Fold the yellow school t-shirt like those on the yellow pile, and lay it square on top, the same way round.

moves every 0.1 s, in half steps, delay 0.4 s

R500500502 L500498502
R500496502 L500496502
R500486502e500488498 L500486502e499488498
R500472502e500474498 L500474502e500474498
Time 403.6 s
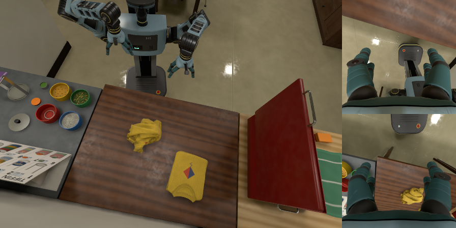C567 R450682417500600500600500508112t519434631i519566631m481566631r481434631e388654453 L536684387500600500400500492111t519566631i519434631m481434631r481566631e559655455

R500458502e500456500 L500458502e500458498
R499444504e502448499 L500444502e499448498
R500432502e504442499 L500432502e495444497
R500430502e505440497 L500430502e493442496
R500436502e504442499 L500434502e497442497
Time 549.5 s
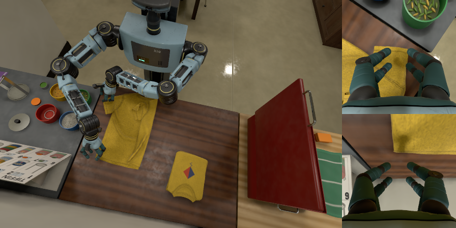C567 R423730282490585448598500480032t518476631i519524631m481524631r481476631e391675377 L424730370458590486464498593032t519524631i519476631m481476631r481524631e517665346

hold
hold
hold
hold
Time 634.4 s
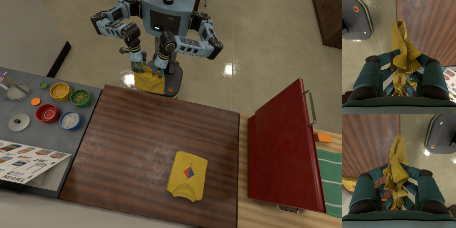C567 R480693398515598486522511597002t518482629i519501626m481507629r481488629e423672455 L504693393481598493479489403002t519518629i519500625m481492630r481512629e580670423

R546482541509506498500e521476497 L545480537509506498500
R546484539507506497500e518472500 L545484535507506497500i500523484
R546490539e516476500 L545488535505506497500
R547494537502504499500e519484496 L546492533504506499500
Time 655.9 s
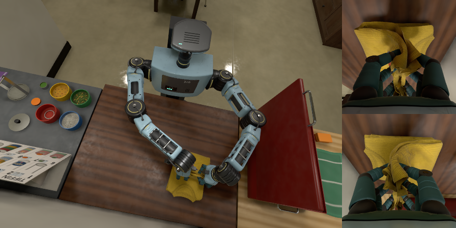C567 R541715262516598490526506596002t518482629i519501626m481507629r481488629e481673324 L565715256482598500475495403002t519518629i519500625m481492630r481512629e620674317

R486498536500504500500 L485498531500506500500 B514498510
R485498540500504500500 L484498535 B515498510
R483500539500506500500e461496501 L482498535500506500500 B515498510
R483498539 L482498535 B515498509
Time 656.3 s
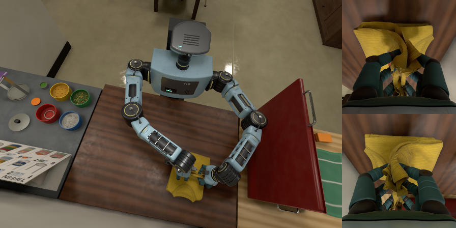C567 R541715262516598490525506597002t518482629i519501626m481507629r481488629e478673320 L565715256482598499475495403002t519518629i519500625m481492630r481512629e621674316

R483498537502506500500 L484498533500504500500 B514498509
R486498536 L487498532500504500500 B513498508
R487498532500504500500 L487498528500504500500 B511498508
R488498526 L489498522 B509498506
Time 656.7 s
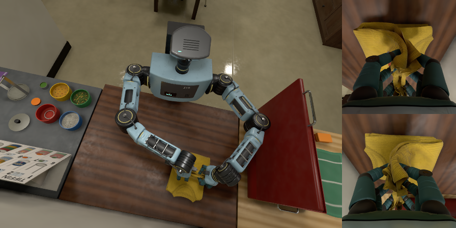C567 R542715262515598490525506597002t518482629i519501626m481507629r481488629e472673312 L566715255482598499475495403002t519518629i519500625m481492630r481512629e624674314

R491498521500502500500 L492498519502504500500e501492502 B506499504
Le498494500 B504500502
hold
hold
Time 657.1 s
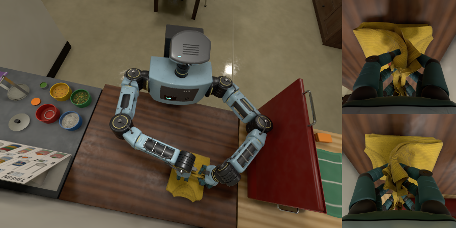C567 R542715262515598490525506597002t518482629i519501626m481507629r481488629e468673305 L566715256482598499475494403002t519518629i519500625m481492630r481512629e627675311

hold
hold
R495500497502500500500 L495500497
R492502492502500499500 L492500492502500499500
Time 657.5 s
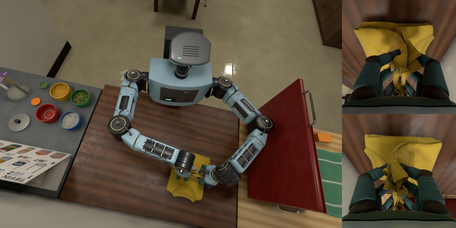C567 R541715262515598490525506597002t518482629i519501626m481507629r481488629e466673303 L566715256482598500474495403002t519518629i519500625m481492630r481512629e628674311

R488502489504500499500 L489502487504500499500
R489502487504500499500 L489502487
R489502487504500499500 L487502487504500499500
R489502487504500499500 L489502487
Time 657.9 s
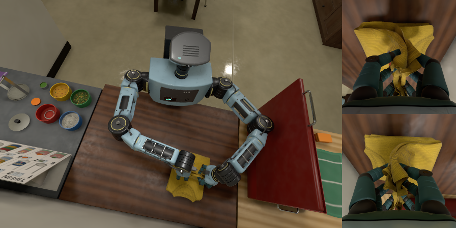C567 R541715262515598491525505597002t518482629i519501626m481507629r481488629e466673303 L565715256482598500474495403002t519518629i519500625m481492630r481512629e628674311

R489502487504500499500 L489502485505500497500
R487502487504502499500 L489502485
R489506487504502499500 L489504485
R491508486 L491508488502500499500
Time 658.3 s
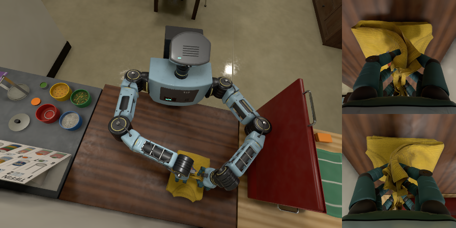C567 R540715260516599493525502597002t518482629i519501626m481507629r481488629e467674303 L564715253482598502474498403002t519518629i519500625m481492630r481512629e624674309

R493510486504500499500 L493510488504500499500
R493510486 L493510486504500499500
R493512488505500497500 L493510486504500499500
R493512488 L493510486504500499500
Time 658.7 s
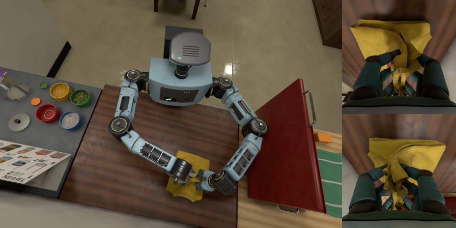C567 R538716257516599496526500597002t518482629i519501626m481507629r481488629e467674303 L562716251483598504474500403002t519518629i519500625m481492630r481512629e620674307

R493512488505500497500 L493512488
R493510488 L494510488504500499500
L496508493502500499500
R497502497
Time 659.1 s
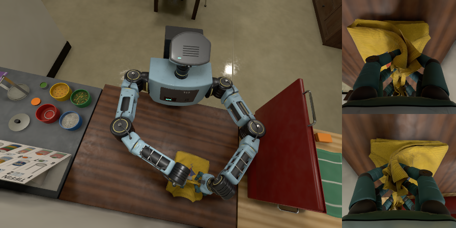C567 R537718255517598498526497597002t518482629i519501626m481507629r481488629e468676303 L561718248484598507474503403002t519518629i519500625m481492630r481512629e617674305

R498500500
hold
hold
hold
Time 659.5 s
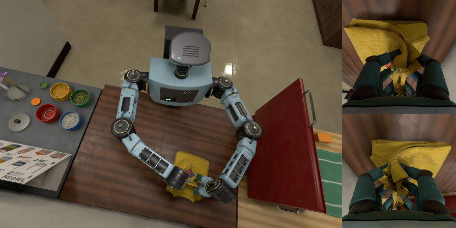C567 R536720253518598500526495596002t518482629i519501626m481507629r481488629e469677303 L560720246484598509474505403002t519518629i519500625m481492630r481512629e613675304

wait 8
R499500498502500500500 L499500498502500499500
R497502493504500499500 L497500493
R496502489 L498502489504502499500
R496504489504500499500 L497502487504502499500
R496502489504500499500 L497504487504502499500
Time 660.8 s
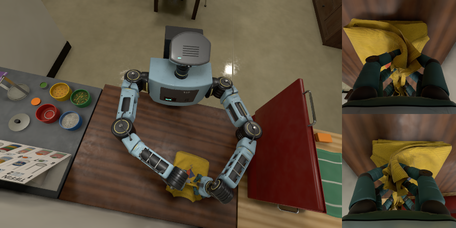C567 R536720252518598500526495596002t518482629i519501626m481507629r481488629e469677302 L560720246484598509474505403002t519518629i519500625m481492630r481512629e613675303

R496504489 L496504489504500499500
R496506491504500499500 L498506491
R497510493 L499510494502500499500
R499514496504500499500 L499512496503500497500
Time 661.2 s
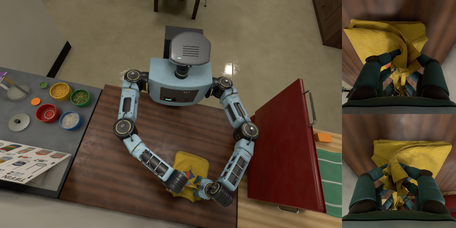C567 R536720250519598503526493596002t518482629i519501626m481507629r481488629e471677302 L560720244485598512474507404002t519518629i519500625m481492630r481512629e609675302

R499516496 L499514496505500497500
R499516496504500499500 L499514496
R499514496504500499500m500468477 L499516496504500499500
R499514496504500499500 L500516498504500499500
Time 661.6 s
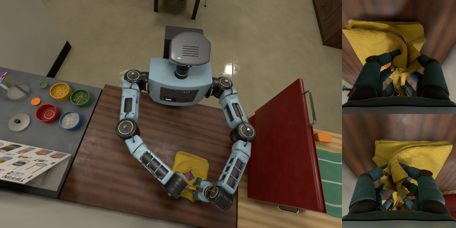C567 R536722249519598505526490596002t518482629i519501626m481507629r481488629e473678302 L560722242486598514474510404002t519518629i519500625m481492630r481512629e605676301

R499514498 L500516498504500499500
R499516498502500499500 L500516498504500499500
R500516500504500499500 L500516500504500499500m500533476
R500516500 L500516502
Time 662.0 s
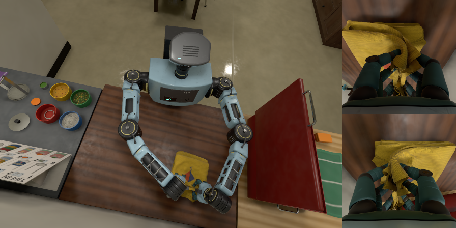C567 R536724248520598508526487596002t518482629i519501626m481507629r481488629e476679302 L560724241487598516474512404002t519518629i519500625m481492630r481512629e602677301

R500516502504500499500 L501516502502500499500
R500516502 L501516502502500499500
R500516502504500499500 L500516502505500497500
hold
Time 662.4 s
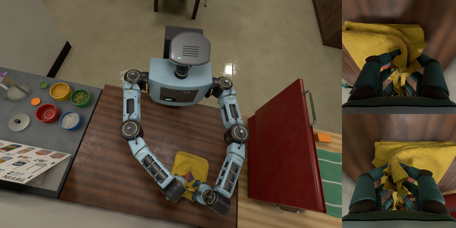C567 R536727247520597510525485596002t518482629i519501626m481507629r481488629e477681302 L560727240487597519474515405002t519518629i519500625m481492630r481512629e599678300

hold
hold
hold
hold
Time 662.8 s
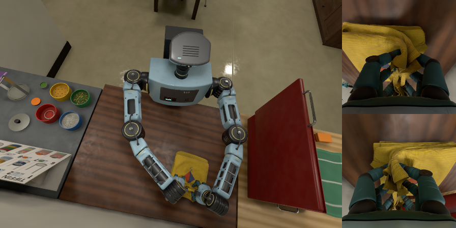C567 R536730247521597512525483595002t518482629i519501626m481508629r481488629e479682302 L560730240488597521474517405002t519518629i519500625m481492630r481512629e597680300

hold
L501500504
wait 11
R498500500498500500500i500477483m500469478r500533479 L500498502498500501500t500479491i500522484m500532477r500468480
R497500497496500501500t501512496i500489493m500481489r500521489 L500498500495500503500t500487495i500510493m500520487r500479489
R495498495494500501500t501497500i500512502m500505499r500498499 L499498496493500503500t500502500i500487503m500496498r500502499
R495498495491500502500t501488502i500528505m500521502r500483502 L499498496493500503500t500512502i500472505m500479501r500517502
R496496493491500502500t500486503i500530505m500524502r500480502 L497496493493500503500t500514502i500470505m500477501r500520502
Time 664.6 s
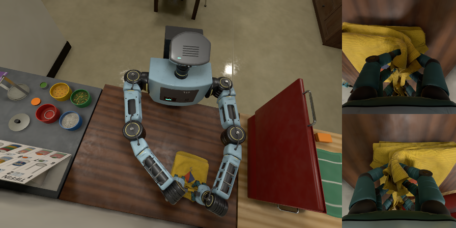C567 R536730247521597512525482595002t518483629i519501626m481508629r481488629e480682302 L560730240488597521474518405002t519518629i519500626m481492630r481512629e595680300

R497498493491500502500t500489502i500522503m500521502r500482502 L497496495491500502500m500479502r500519502
R497496493t500496500i500509500m500509500r500492500 L497496493491500502500t500504501i500490501m500491501r500508501
R497496493494500501500i500502500m500502500r500498500 L497498495491500502500i500498500m500498500r500502500
R496496493491502502500 L497498493493500503500t500499500
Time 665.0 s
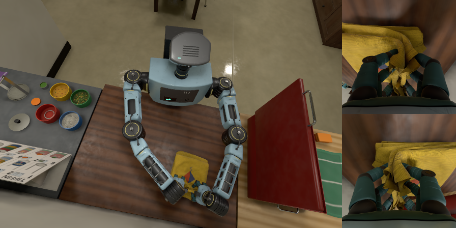C567 R535730245520597510525485596016t519479629i519511628m481513630r481484630e479682302 L560730239487597519474515405016t519521630i519489628m481486629r481516629e596680300

R496498493491500502500r500501500 L497498493493500503500r500499500
R495498495491500502500 L497496493494500501500m500501500
R496498493494500501500 L497496495492500500500
R497496493492500500500 L497496495491500502500
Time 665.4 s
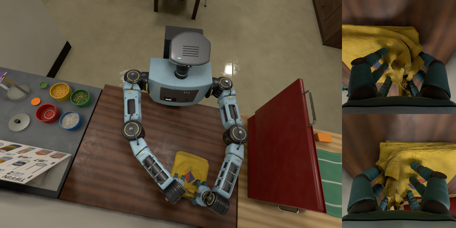C567 R535730244519598506526489596046t519469631i519531631m481531631r481469631e479682302 L559730237486598514474510404046t519531632i519469631m481468631r481532631e598680300

R497496493491500502500 L497498495491500502500
R497496493491500502500 L497498493493500503500
R496498493493500503500 L497498493493500503500
R496498493494500501500 L497496493491500502500
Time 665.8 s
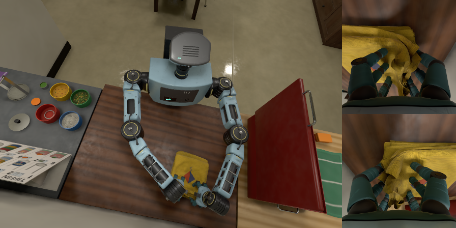C567 R535730242518598502526494596046t519469631i519531631m481531631r481469631e478682302 L559730236485598511474507404045t519531631i519469631m481469631r481531631e598679300

R496498493491500502500 L497496493491500502500
R496496493e500492502 L497496493491500502500
R497496495491502502500 L497498495493500503500
R497498497 L499498498
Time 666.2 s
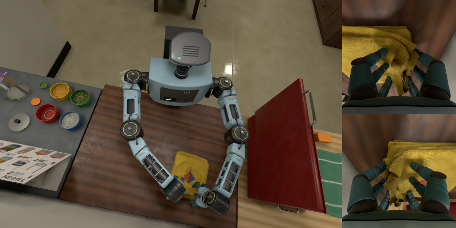C567 R534729240517598497526498597046t519469631i519531631m481531631r481469631e477681302 L558729234484598507474502404045t519530631i519469631m481469631r481531631e600679300

hold
hold
hold
hold
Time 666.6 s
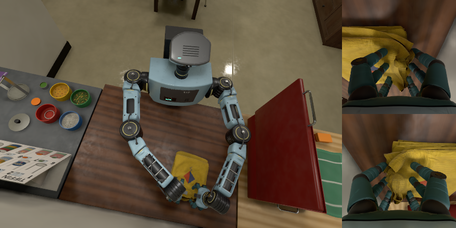C567 R534729238516598494526502597046t519469631i519531631m481531631r481469631e477680302 L558729232483598502474498404045t519530631i519469631m481469631r481531631e601679300

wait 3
R499498498496498501500 L497498497496500501500
R497496493493498503500 L496496493491498502500
R494494488489500502500 L494496488489498502500
R495494487489500504500 L495494487487500503500
R495494487487500503500 L495494487487500503500
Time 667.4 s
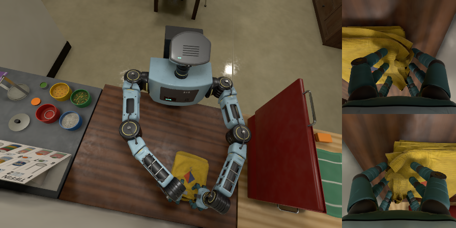C567 R534729238516598492527504596046t519469631i519531631m481531631r481469631e476680302 L558729232482598502474497404045t519530631i519469631m481469631r481531631e601679300

R495494487487500503500 L495494487487500503500
R495494487487500503500 L495496487487500503500
R495496487487500503500 L495496487487500503500
R495496487487500503500 L495496487487500503500
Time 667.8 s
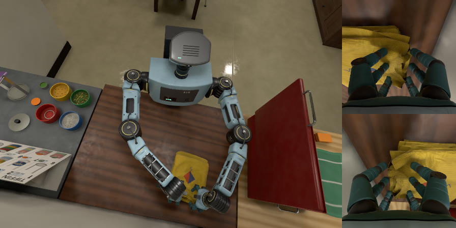C567 R533729236515598487526509596045t519469631i519531631m481531631r481469631e476680302 L557729229481598496474491404045t519530631i519469631m481469631r481531631e602679300

R495496487487500503500 L495494487487500503500
R495496487489500504500 L495494487487500503500
R495496487489500502500 L493494486487500503500
R495496487489498502500 L493496486487500503500
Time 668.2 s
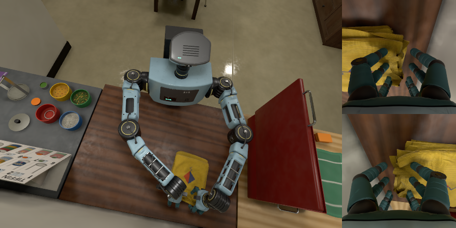C567 R532728233513597480526516595045t519469631i519531631m481531631r481469631e475679302 L556728227479597489474484405045t519530631i519469631m481469631r481531631e603679301

R493494486487498503500 L493496486487500503500
R495494487487500503500 L495496487487500503500
R495494487487500503500 L495494487489500504500
R496488491489500502500 L496486491491500502500
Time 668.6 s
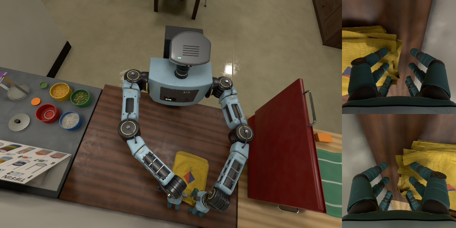C567 R532728230511596474525522594046t519469631i519531631m481531631r481469631e475679302 L556727224477596482475477406045t519530631i519469631m481469631r481531631e605679301

R497480495 L497478495493500503500
R496474499494500501500 L499472498494500501500
R498470500 L500470500494500501500
R498470500496500501500 L500470500
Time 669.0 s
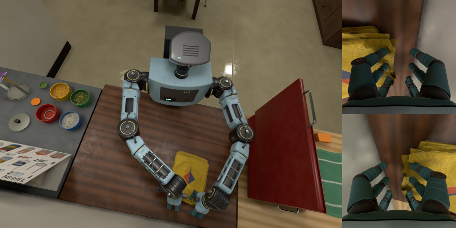C567 R531727227509594468524529592046t519469631i519531631m481531631r481469631e474678302 L555727221476594476475470408045t519530631i519469631m481469631r481531631e606679301

R500468502 L499470504
R503466515500500500500 L503466515500500500500
R506460528504500499500 L506462528504500499500
R508456539509500498500e500476502 L509456539509500498500
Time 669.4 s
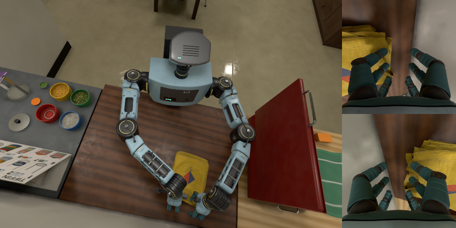C567 R530723226509593465524532591046t519469631i519531631m481531631r481469631e473677302 L554723220475593473475467409045t519530631i519469631m481469631r481531631e606678301

R509454543511500498500e501472504 L511454543511500496500
R509456543513500497500 L509454543513500497500
R509456543513500497500 L509456543513500497500
R511454543513500497500 L511456543513500497500
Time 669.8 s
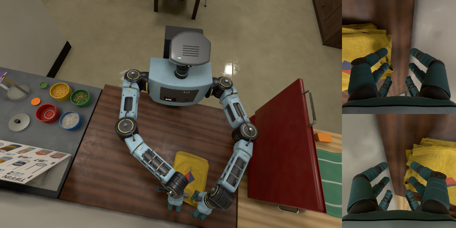C567 R531717228509593465524532592046t519469631i519531631m481531631r481469631e473675303 L555717222475593473475467409045t519530631i519469631m481469631r481531631e608676302

R509458541513500497500 L509458543513500497500
R505468532 L507468532
hold
R500494508
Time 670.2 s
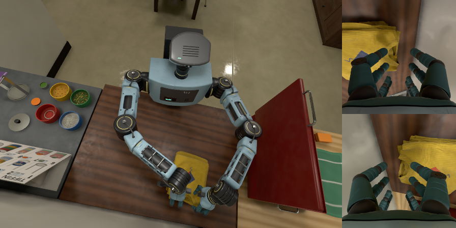C567 R533710235511595471525526593045t519469631i519531631m481531631r481469631e472670303 L557710229477595479475474407045t519530631i519469631m481469631r481531631e611672303

hold
hold
hold
R500492510t500488500i500512500m500512500r500488500 L502492511t500512500i500488500m500488500r500512500
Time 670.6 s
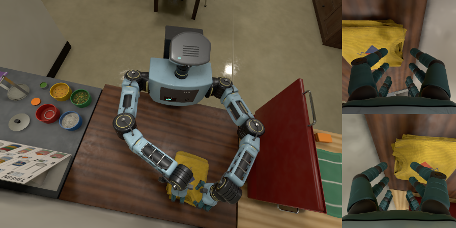C567 R534706240512596476525521595045t519469631i519531631m481531631r481469631e472668304 L558706233478596484475478406045t519530631i519469631m481469631r481531631e612670304

R502484519498500500500t500476500i500524500m500524500r500476500 L504484517498500500500t500524500i500476500m500476500r500524500
R504478526498500501500t500467500i500529501m500529501r500471501 L507478524t500533500i500467500m500466500r500533500
R506476528496500501500i500525499m500525499r500475499 L506476528498500501500
R506476528t500488499m500516499r500484499 L506476528498500501500i500485499m500485499
R506476528 L506476528498500501500
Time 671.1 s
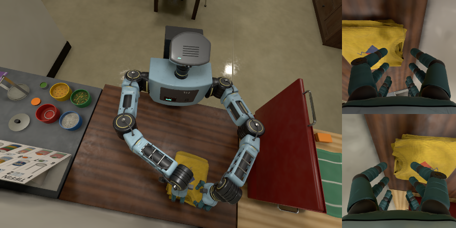C567 R534706240512596476525521595050t519466631i519533631m481533631r481467631e472668304 L558706234478596484475479406049t519533631i519467631m481467631r481533631e612670304

R504478528498500501500 L506476528
R504478528i500502500 L506476528498500500500
R504476528496500501500 L506476528498500501500
R506476526 L506476526
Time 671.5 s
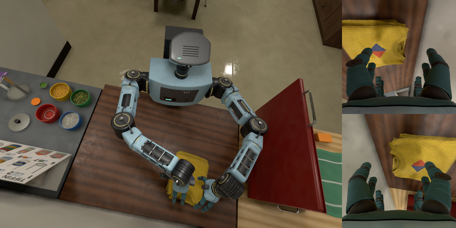C567 R535702244511596474525523594112t519434631i519563632m481563632r481437632e470666304 L559702237478596483475477406111t519565631i519436631m481435631r481564632e616668306

R506476526 L506478526498500501500
R506478526498500501500 L504478526
R504484519 L504484519498500500500
R501490513
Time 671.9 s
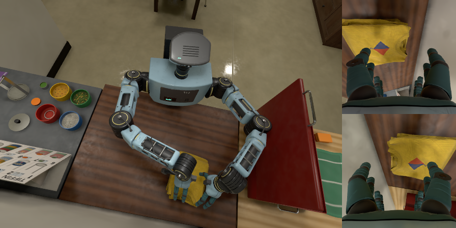C567 R536699248511596473525524594112t519434631i519566631m481566631r481434631e469664305 L560698241477596481475476406111t519566631i519434631m481434631r481566631e620667308

hold
hold
hold
hold
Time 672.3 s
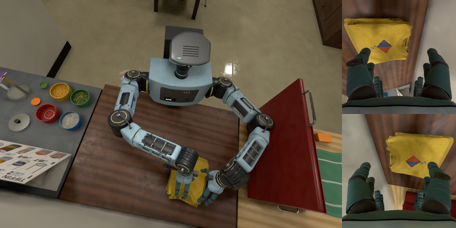C567 R537695251510595471525526593112t519434631i519566631m481566631r481434631e468662306 L561695245477595480475474407111t519566631i519434631m481434631r481566631e623666310

hold
L498498501
hold
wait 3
B493500500
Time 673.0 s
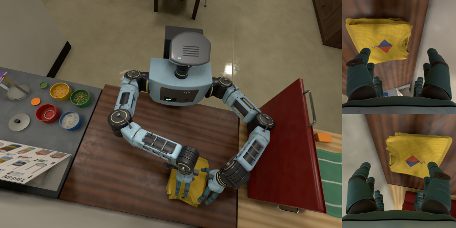C567 R537695252510595471525526593112t519434631i519566631m481566631r481434631e468662306 L562695245477595480475474407111t519566631i519434631m481434631r481566631e623666310

B482500500
B468500500
B455500500
B445500500
L499496506 B438500500
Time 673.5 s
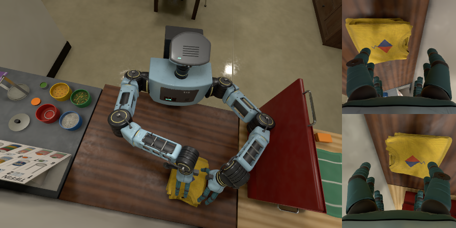C567 R537695252510595471525525594112t519434631i519566631m481566631r481434631e468662306 L561695246477595480475475406111t519566631i519434631m481434631r481566631e623666311

B435500500
B434500500
B437500500
B442500500
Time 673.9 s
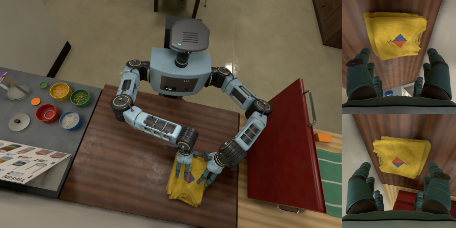C567 R538694273510595471525526593112t519434631i519566631m481566631r481434631e468662323 L562694266477595480475474407111t519566631i519434631m481434631r481566631e624666328

B450500500
B460500500
B472500500
B486500500
